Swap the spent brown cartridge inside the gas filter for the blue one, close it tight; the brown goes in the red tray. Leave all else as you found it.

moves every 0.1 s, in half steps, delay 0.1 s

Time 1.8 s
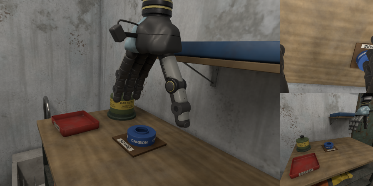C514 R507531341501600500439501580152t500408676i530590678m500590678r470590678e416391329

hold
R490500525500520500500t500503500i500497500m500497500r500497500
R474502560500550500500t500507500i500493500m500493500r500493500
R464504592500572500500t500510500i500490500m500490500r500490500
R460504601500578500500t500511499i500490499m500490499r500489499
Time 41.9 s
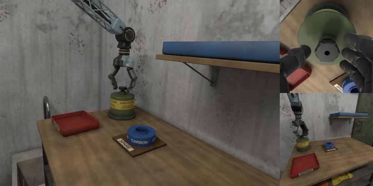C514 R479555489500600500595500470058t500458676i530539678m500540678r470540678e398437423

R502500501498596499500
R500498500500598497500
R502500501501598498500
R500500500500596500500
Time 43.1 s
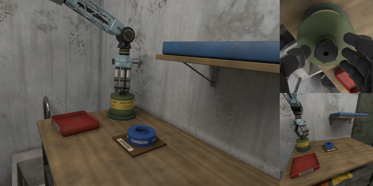C514 R479554490500600500501500400058t500458676i530539678m500540678r470540678e390442430

Rt500508500i500492500m500492500r500492500
Rt500511500i500489500m500489500r500490500
Rt500502500i500499500m500499500r500499500
Rt500510498i500495499m500495499r500495499
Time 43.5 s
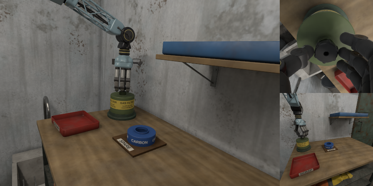C514 R479554490500600500502500400042t500466676i530531678m500532678r470532678e390442430

Rt500519494i500490497m500490497r500490498
Rt500529489i500483496m500483496r500484496
R501500498500498500500
R501498496500472500500t500524491m500482496r500491498
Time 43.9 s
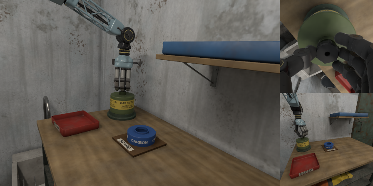C514 R479555491500600500502500400037t500472675i530518675m500532678r470519675e390442430

R499498494500436500500t500519494i500498500m500484496r500498500
R499498494502410501500t500515496i500502501m500486497r500502501e516482484
R499498494502402501500t500511498i500504502m500488498r500505502
R499500494502402501500t500508498i500506502m500490498r500506502
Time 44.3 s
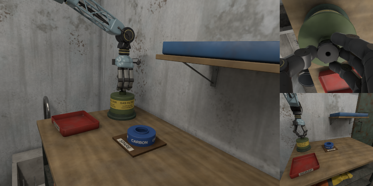C514 R479554490500600500552499414038t500472675i530517675m500532678r470519675e393440427

R499500494502400501500t500506498i500506501m500491498r500506501
R499500494502400501500t500504499i500505501m500492498r500505501
R499500494500400503500t500503499i500504501m500493499r500504501
R499500494499402502500t500504499m500491499r500502501
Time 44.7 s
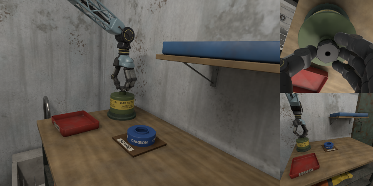C514 R479554490500600500594500466039t500471676i530524677m500532678r470525677e398436423

R499500494500402500500t500506498i500499500m500490498r500500501
R499500494502400501500t500508498m500490498r500499500
R499502494500400503500m500489498r500498500
R501502496500400503500t500507498m500490498e527492480
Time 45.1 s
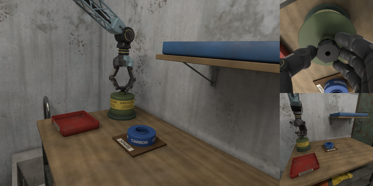C514 R479554489501600500594499533038t500471676i530523677m500533679r470525677e403434418

R499500494499398502500
R501500496499396502500t500505499m500491498r500501500
R501502496499396502500t500504499i500501500
R501502496500396503500t500503499
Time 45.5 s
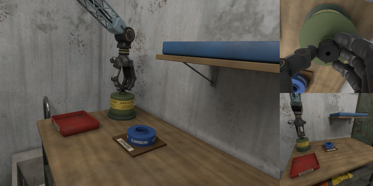C514 R479554489501600500551500586039t500471676i530523677m500533679r470524677e408432414

R501502496500398503500t500503499
R501502496499398502500
R501502496499396502500
R500502497499396502500
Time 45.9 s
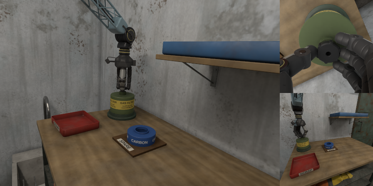C514 R479554489501600500482500598039t500471676i530524677m500533679r470525677e415432409

R501502498499396502500t500504499
R501500498500396500500
R501500498500398500500m500489498
R500500497499398502500
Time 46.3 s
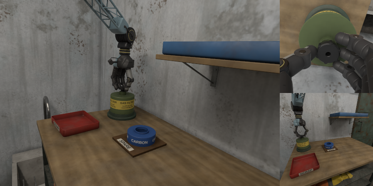C514 R480554489501600500423500563039t500471676i530524677m500533679r470525677e421433404

R498502499499396502500m500490498
R501502498500398503500
R500500497502400501500e523508482
R500502500500402500500
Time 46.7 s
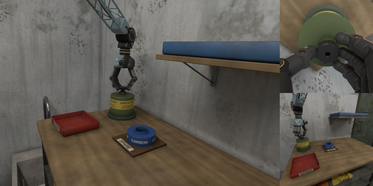C514 R480554490500600500400500499038t500471676i530524677m500532679r470525677e427435400

R498502499500400500500
R498500499499410502500
R500496497500442500500
R500492497t500506499m500491498
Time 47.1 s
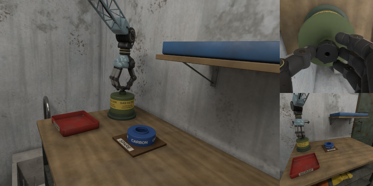C514 R480554490500600500416500446038t500470676i530524677m500532679r470525677e430436397

hold
R501496498
Rt500506498
hold
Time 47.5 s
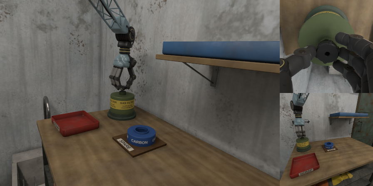C514 R480553490501600500418501443038t500470676i530524677m500532679r470525677e430436397

Rt500505498m500492498
R500484497499504502500
R499460494499508502500m500491498
R499446480500512500500t500507499i500499500m500490498r500499500
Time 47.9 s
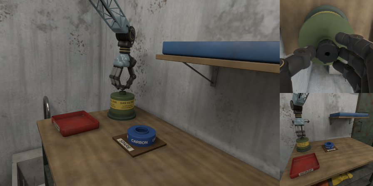C514 R480551490500600500417500444039t500470676i530524677m500532679r470525677e430436397

R498450462500514500500
R500482438500516500500t500508498
R500520424500518500500
R498552413500520500500t500506498m500491498
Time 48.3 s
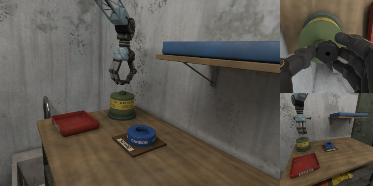C514 R479546479501600500411501454038t500471676i530523677m500532679r470524677e428425389

R498562413500520500500t500504499i500501500r500501500
R498566413499522502500t500503499m500492498
R498566413499522502500
R497570417499522502500
